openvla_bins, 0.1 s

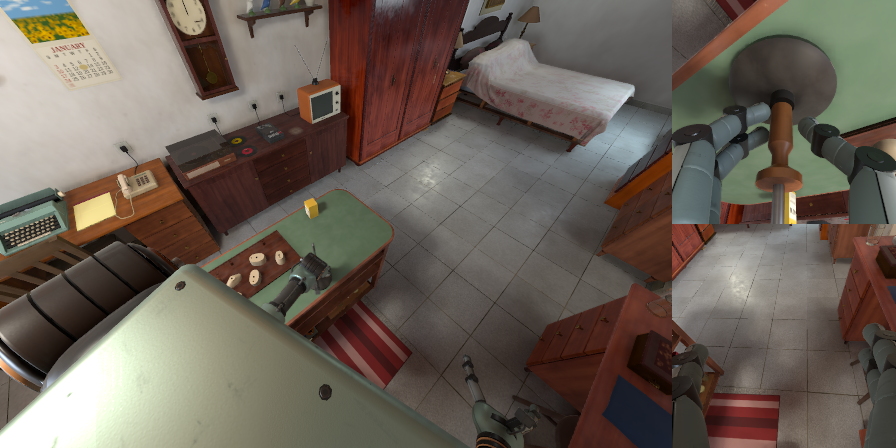R 385 386 533, 59 -20 78, 73 55 -41, 126, tips 0 -75 146, 12 74 147, -12 74 147. L -76 201 921, -2 29 96, -100 7 -4, 23, tips 0 21 146, 12 -20 146, -12 -20 147. Base. Head 30 52. Camera 907, -1 -62 -78

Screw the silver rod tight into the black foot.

128 128 128 128 128 128 255 128 128 128 128 128 128 128 128 128 129 128 128 127 103 96 48 128 128 128 128 128 128 128 128 128 128 128 128 128 128
